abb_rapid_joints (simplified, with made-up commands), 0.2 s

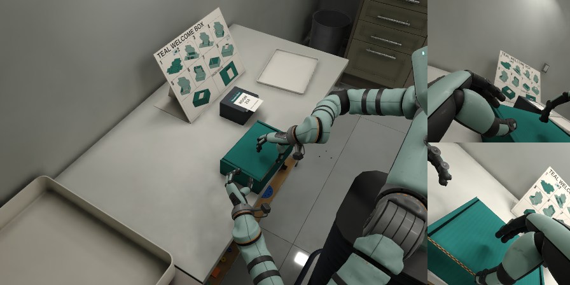R joints 68 20 -57 116 72 -137 137, 452 41 948, 13 10 -99, 99 -4 13, 58, tips 13 5 104, 17 75 106, 3 76 106. L joints 13 59 -25 115 -20 11 140, 469 169 958, 13 -97 -18, -96 -8 -27, 29, tips 13 -19 104, 18 -61 105, 3 -60 105. Torso joints 230. Base. Camera 151 792 1860, 39 -56 -73, -82 -57 0
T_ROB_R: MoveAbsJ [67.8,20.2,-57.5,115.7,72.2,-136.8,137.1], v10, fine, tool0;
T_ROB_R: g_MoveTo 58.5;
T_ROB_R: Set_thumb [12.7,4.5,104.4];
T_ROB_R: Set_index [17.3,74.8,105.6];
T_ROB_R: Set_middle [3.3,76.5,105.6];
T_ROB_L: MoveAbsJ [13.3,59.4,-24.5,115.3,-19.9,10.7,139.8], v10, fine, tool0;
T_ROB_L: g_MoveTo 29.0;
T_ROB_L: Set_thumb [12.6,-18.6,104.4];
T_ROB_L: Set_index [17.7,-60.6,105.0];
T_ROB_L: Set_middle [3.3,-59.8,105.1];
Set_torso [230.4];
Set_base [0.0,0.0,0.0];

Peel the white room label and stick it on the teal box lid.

T_ROB_R: MoveAbsJ [65.7,27.9,-58.4,122.7,62.7,-130.8,131.4], v200, fine, tool0;
T_ROB_R: g_MoveTo 39.8;
T_ROB_R: Set_thumb [12.7,13.9,104.4];
T_ROB_R: Set_index [17.3,65.4,105.6];
T_ROB_R: Set_middle [3.3,65.1,105.5];
T_ROB_L: MoveAbsJ [12.2,57.1,-24.2,121.5,-17.9,-5.2,141.0], v150, fine, tool0;
T_ROB_L: g_MoveTo 22.3;
T_ROB_L: Set_thumb [13.1,-22.4,103.9];
T_ROB_L: Set_index [17.7,-58.3,105.0];
T_ROB_L: Set_middle [3.3,-58.5,105.1];
